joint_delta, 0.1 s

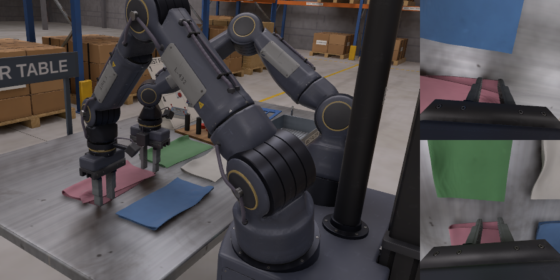R joints -5 59 12 75 -37 56 -60, 566 -87 19, 0 0 -100, -100 -9 0, 32. L joints -21 52 -20 89 -6 44 18, 523 131 18, 0 0 -100, -9 100 0, 33. Torso joints 540. Base. Camera -159 743 491, 50 -80 -33, -84 -54 5

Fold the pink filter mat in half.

R500503499500499496501500 L500504500500500496501500 B500500500
